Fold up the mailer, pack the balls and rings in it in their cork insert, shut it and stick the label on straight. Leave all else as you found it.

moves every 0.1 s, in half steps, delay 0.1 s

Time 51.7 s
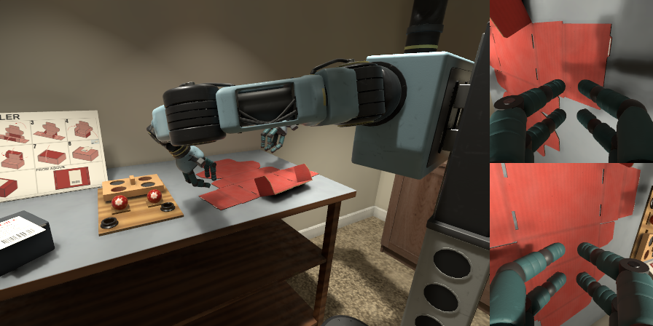C518 R526566508456581462439441447012t519486631i519514631m481513631r481486631e626520509 L472578440545579541440561448012t518514631i519486631m481486631r481514631e483515354

R439500392e454498487
R440500394497500501500
R441500392
R441498390
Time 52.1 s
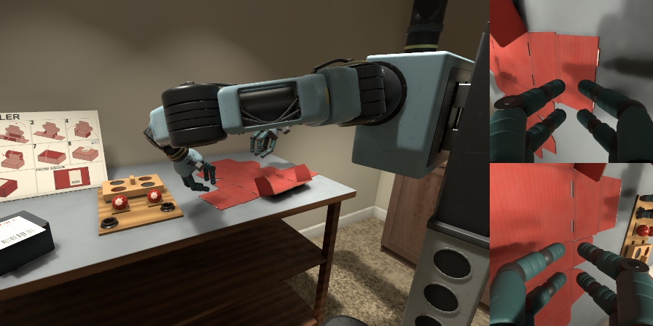C518 R514567488455580461440440447012t519486631i519514631m481513631r481486631e617520507 L472579437546579540440561448012t518514631i519486631m481486631r481514631e483515350

R439498392499500502500
R440500394
R447520405499500504500
R455546418
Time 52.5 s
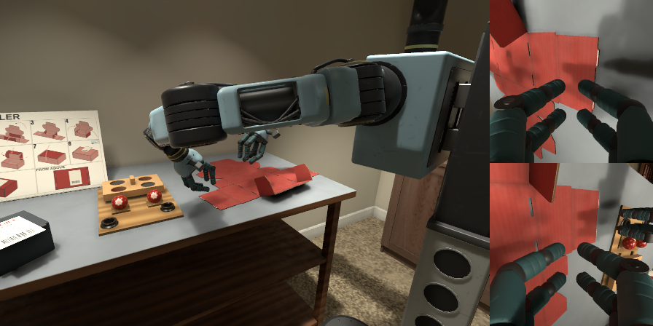C518 R503567469455580460440440447012t519486631i519514631m481513631r481486631e605520502 L472579437546579540440561448012t518514631i519486631m481486631r481514631e483515350

R472580444
R488600473
R500584494
R506548502
